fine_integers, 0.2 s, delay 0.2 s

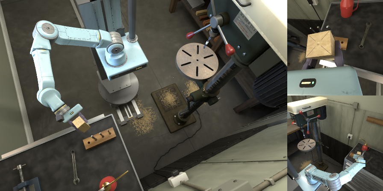R 531 -360 163, 85 31 -42, 34 -94 0, 42. Base. Camera 797 -191 1028, -31 21 -93, 42 90 6
53102,-36019,16295,-24659,-4308,-15762,4151,0,0,0

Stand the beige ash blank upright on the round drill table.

51483,-25451,16180,-23648,-6048,-15081,3212,-22,-2,-1
